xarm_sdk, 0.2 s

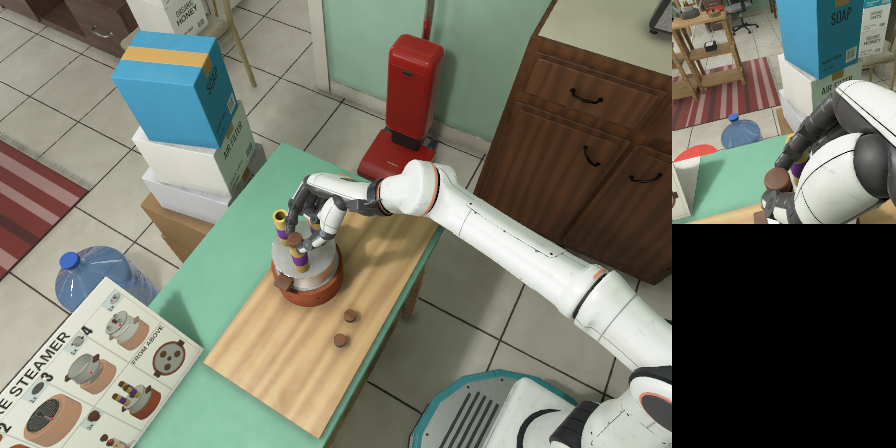R 700 4 293, 27 62 -74, 91 -41 -1, 11, tips 21 44 176, 22 88 178, 9 64 89, -14 60 80, -31 59 72. Camera 356 289 1090, 32 -38 -87, -82 -57 -5
arm.set_servo_cartesian([699.7, 4.3, 292.6, -179.4, -42.2, 65.6])
arm.set_gripper_position(68)
arm.move_thumb(21.3, 43.9, 176.1)
arm.move_index(21.9, 88.3, 177.8)
arm.move_middle(8.9, 63.7, 88.9)
arm.move_ring(-14.0, 60.1, 79.7)
arm.move_little(-31.1, 59.3, 72.1)

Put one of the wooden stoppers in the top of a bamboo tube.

arm.set_servo_cartesian([699.6, 3.8, 287.7, -179.3, -42.2, 65.5])
arm.set_gripper_position(0)
arm.move_thumb(22.1, 55.1, 173.1)
arm.move_index(23.5, 77.3, 174.7)
arm.move_middle(8.7, 63.7, 88.8)
arm.move_ring(-14.2, 60.4, 79.5)
arm.move_little(-30.2, 58.6, 72.8)
